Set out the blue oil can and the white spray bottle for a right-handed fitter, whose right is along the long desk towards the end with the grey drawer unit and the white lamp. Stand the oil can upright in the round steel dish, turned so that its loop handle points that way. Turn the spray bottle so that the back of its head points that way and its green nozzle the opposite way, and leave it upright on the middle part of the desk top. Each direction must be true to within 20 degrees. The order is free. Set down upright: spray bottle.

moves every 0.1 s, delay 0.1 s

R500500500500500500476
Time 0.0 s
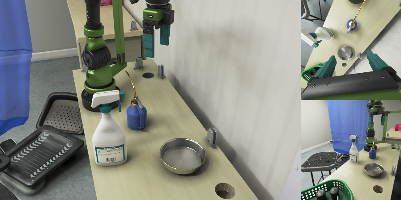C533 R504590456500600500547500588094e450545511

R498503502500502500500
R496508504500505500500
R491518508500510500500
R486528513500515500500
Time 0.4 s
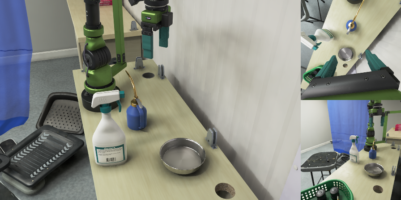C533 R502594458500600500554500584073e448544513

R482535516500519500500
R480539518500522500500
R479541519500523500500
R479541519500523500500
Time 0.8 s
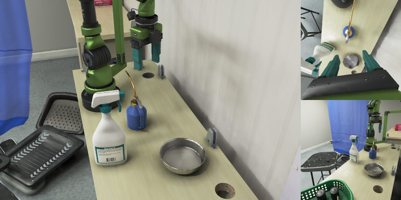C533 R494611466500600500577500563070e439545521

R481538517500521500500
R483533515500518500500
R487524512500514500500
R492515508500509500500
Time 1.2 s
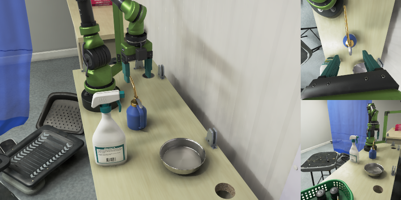C533 R486625472500600500592500540070e435546526

R496508504501504500500
hold
R500501500500500500500
R500500500
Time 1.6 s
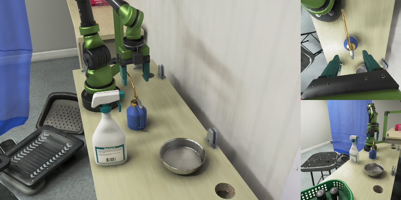C533 R485628473500600500593500536070e434546527

hold
R500503499
R501508499500501500500
R501517498
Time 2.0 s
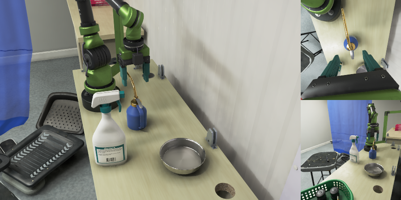C533 R486629473500600500593500536070e435546526

R501527498
R500534499
R500535500
R500531500
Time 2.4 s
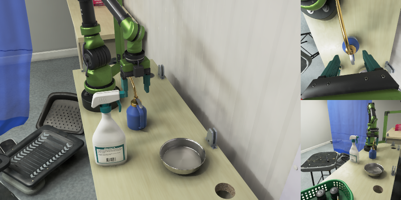C533 R486643473500600500593500536070e440545521

R500525500500500500460
R500518500500500500460
R500511500500500500460
R500506500500500499460
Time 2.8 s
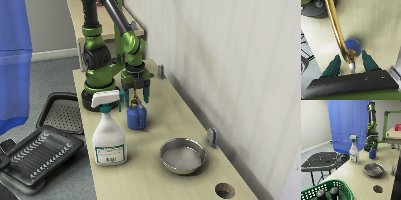C533 R486651473500600501593500535050e445544516

R500502500500500499460
R500500500500500500460
hold
hold
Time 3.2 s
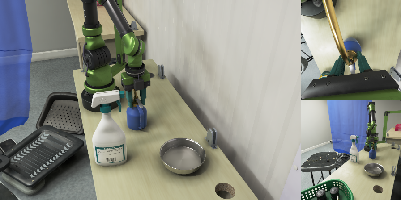C533 R486652473500600501594500535039e445544516

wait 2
R500494500
R500485499
R502472497
R505463494
R514466483499501500500
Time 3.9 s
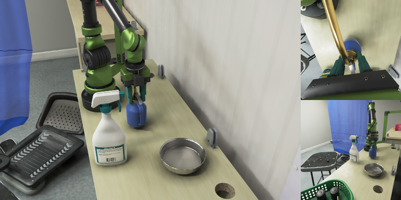C533 R486643472500600501594500535039e441545520

R524476470
R530488463500501500500
R531496460
R532499460500502500500
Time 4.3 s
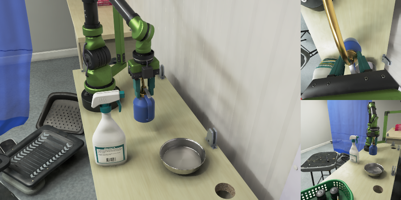C533 R497635459500600501594500534039e451545509

R532499460
R532499460500501499500
R532499459499501499500
R532499459499501499500
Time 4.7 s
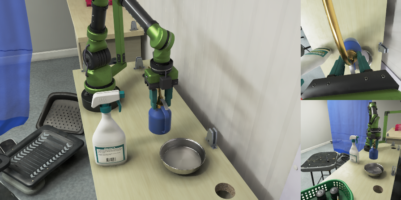C533 R511635441500600501595500532039e465550494

R531500461499501499500
R526503466
R521506474500501500500
R513508484
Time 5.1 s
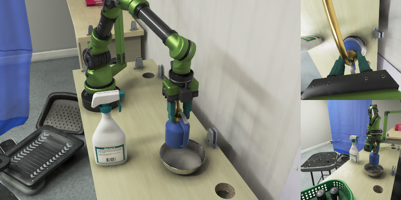C533 R523636426500600500595500531039e476559482

R506508493
R502505498
hold
hold
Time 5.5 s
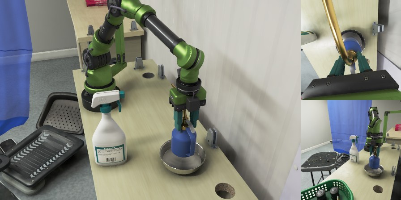C533 R525639423500600500595500530039e477561480

hold
R500503500
R500508500
R500514500
R500516500
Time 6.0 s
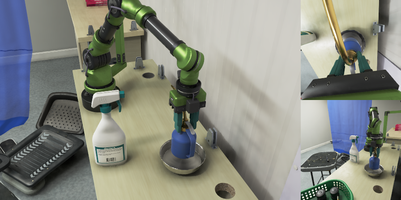C533 R525642423500600500595500530039e478562479

R500514500
R500511500
R500507500
R500504500
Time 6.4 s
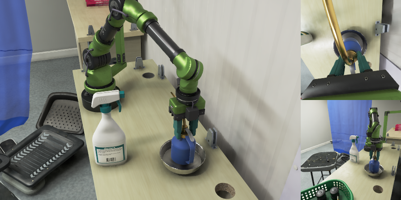C533 R525648423500600500595500530039e479563478

hold
hold
R500502500500500500514
hold
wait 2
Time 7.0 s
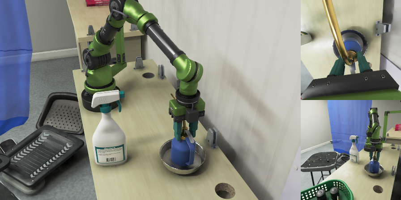C533 R526649423500600500595500530049e479563478

hold
hold
R500496500500500500517
R500490500
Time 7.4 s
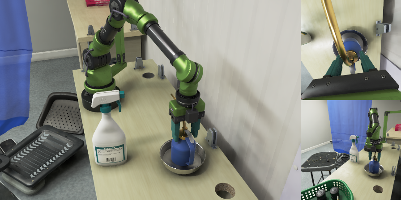C533 R526648423500600500595500530067e479563478

R500479500
R500467500
R498457500500501500500
R496452500500504500500
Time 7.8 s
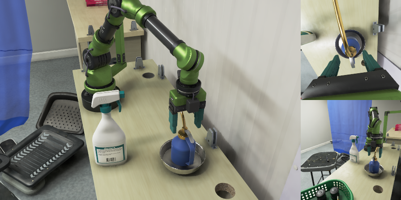C533 R525635423500600500596500530070e477560481

R489453500500510500500
R478457501500519500500
R468463501500528500488
R461470502500534500500
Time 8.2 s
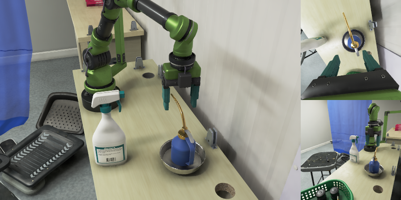C533 R516616423501600500600499503070e471555486

R457476502501537500500
R455480501501538500500
R453485501501539501500
R452489502500539501500
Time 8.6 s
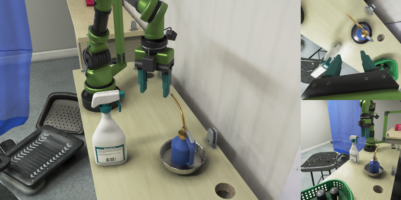C533 R497607424501600500585499448058e462550493

R451492502500538500500
R450495502500538500500
R453498502501535501500
R459500501500530501500
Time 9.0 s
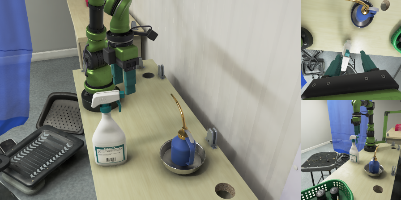C533 R476604425501600500544500410058e454547500

R468500501500524500500
R479500501500516500500
R489500500500508501500
hold
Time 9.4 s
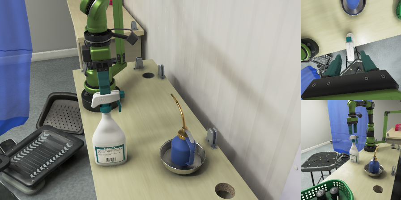C533 R465604425500600500519499402058e452546502

hold
hold
R500506500500502500500
R499513500500504500500
R499519500500504500500
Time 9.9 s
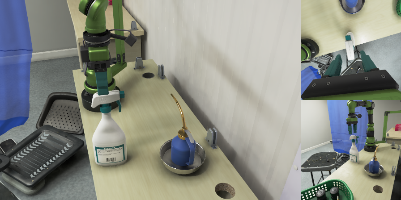C533 R465606425500600500516500401058e452546501

R500522500500503499460
R500518500500501500460
R500511500500500500460
R500505500
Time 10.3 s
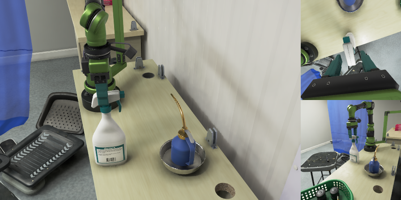C533 R465614425500600500513500401058e452546501

hold
R500500500500500500460
R500500500500500500471
hold
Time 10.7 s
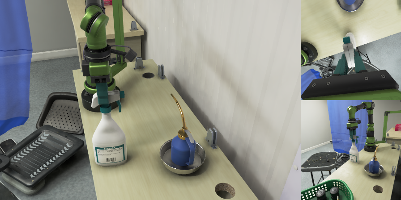C533 R465615425500600500513500401024e452546501

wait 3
R501493500500498500500
R501487500500494500500
R502486500499482500500
R502488501499470500500
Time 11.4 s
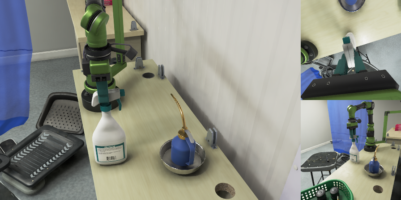C533 R465613425500600501521501402024e452546501

R502492502500465499500
R502495501500464499500
R502497501499464500500
R502498501500464500500
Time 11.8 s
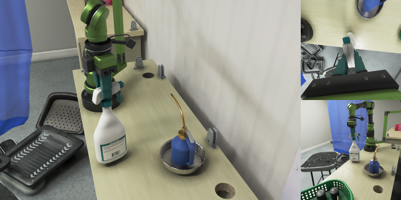C533 R466611425500600500567500426024e451546502

R502498502500464500500
R502498501500464500500
R502497501500464500500
R502498501500464500500
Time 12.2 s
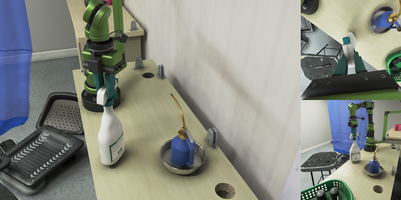C533 R467611426500600500596500472024e451546502

R502498501500465500500
R502498501500468500500
R501500500500477500500
R501501500500486500500
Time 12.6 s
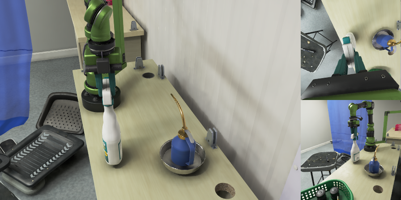C533 R468611426501600500598499521024e451546502

R500500500500493501500
hold
hold
hold
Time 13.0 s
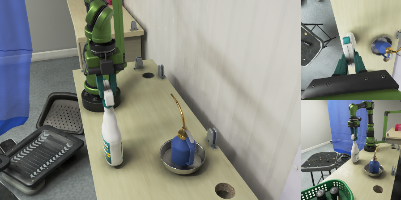C533 R468612426500600500595500530024e451546502

R500503500
R500507500
R500507501
R500504501
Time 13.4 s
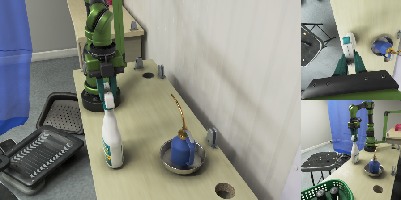C533 R468615426500600500595500530024e451546502

R500502500
hold
hold
hold
R500498500
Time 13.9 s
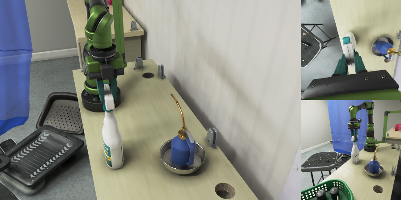C533 R468615426500600500595500530024e451546501

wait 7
R500500500500500500514
hold
hold
hold
hold
hold
R500499500500500500540
